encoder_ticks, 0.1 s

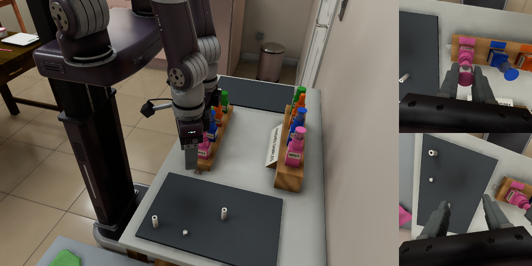R joints 19 15 50 98 -1 17 -45, 355 -293 166, -1 0 -100, -46 89 0, 60. L joints -48 48 16 89 0 26 44, 346 -131 143, 0 0 -100, 7 100 0, 27. Torso joints 884. Base. Camera 524 -780 646, -22 75 -62, 96 29 1
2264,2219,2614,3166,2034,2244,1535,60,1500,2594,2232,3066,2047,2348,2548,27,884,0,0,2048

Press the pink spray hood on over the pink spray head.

2262,2219,2614,3166,2034,2244,1538,60,1499,2594,2232,3066,2047,2348,2549,17,884,0,0,2048
